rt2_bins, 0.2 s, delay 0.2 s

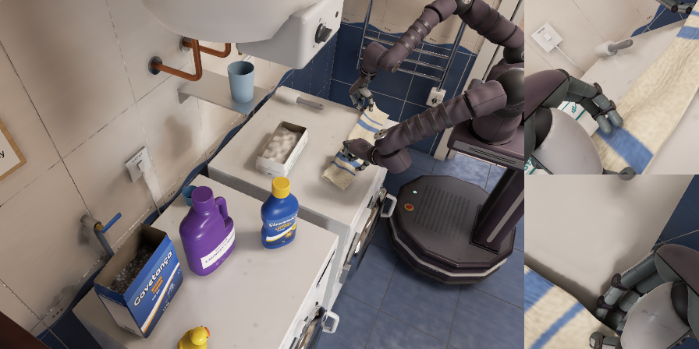R 530 198 873, -50 0 -87, 87 -1 -50, 3, tips 15 21 139, 23 39 139, 5 39 139, -9 36 58, -23 35 52. L 464 520 877, 29 -17 -94, -82 47 -34, 48, tips 14 -11 139, 24 -74 141, 6 -74 141, -9 -32 70, -22 -32 62. Camera 245 1578 1899, 34 -59 -73, -87 -49 0

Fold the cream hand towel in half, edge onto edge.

0 128 128 128 128 128 128 255 128 128 128 128 128 128 128 128 128 128 128 128 128 128 128 128 127 129 128 128 128 146 128 128 128 128 128 128 128 128 128 128 128 128 128 128 128
